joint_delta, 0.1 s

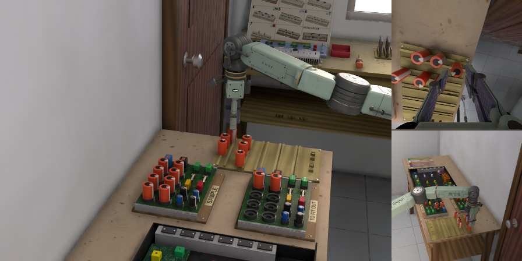R joints 16 103 89 51 80 99 -40, 722 -443 76, 0 0 -100, -46 -89 0, 38. Torso joints 568. Base. Camera 1544 939 809, -40 -81 -43, -90 44 3

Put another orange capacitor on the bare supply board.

R495492503512503491495500 B500500500
